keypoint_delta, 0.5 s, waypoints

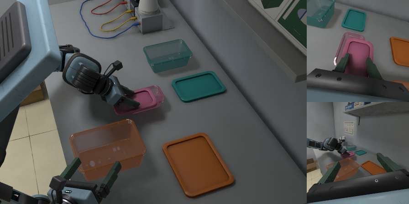R -141 778 572, 39 7 92, 88 -32 -35, 110. L -74 966 999, 68 68 26, 34 1 -94, 50. Camera 1842, 0 70 71, 100 0 0

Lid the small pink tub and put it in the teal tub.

R500500500 L516504520502500494498501504
